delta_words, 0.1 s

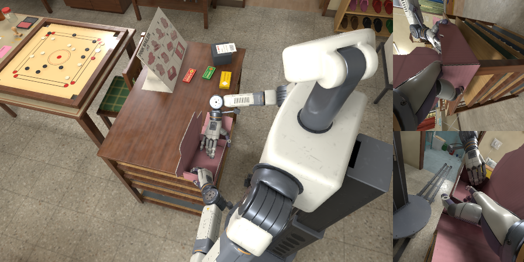R 36 1140 634, 14 96 -24, -39 -17 -90, 58, tips 77 59 92, 26 143 97, 3 120 126, -13 113 120, -40 124 84. L -76 1120 450, -64 73 25, -30 7 -95, 5, tips 15 -38 123, 21 -56 124, 4 -58 124, -12 -60 120, -28 -60 109. Base. Camera 1965, -5 84 54, 100 7 0

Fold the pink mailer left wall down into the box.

R left 1 down 3 away 1 tipright 1 close 2t500500500i500500500m500497501r500498500l500500500 L left 2 down 12 near 1 tipaway 1 cw 1 tipleft 2 close 5t502480491i500508497m500502499r500501500l500502499 B500500500
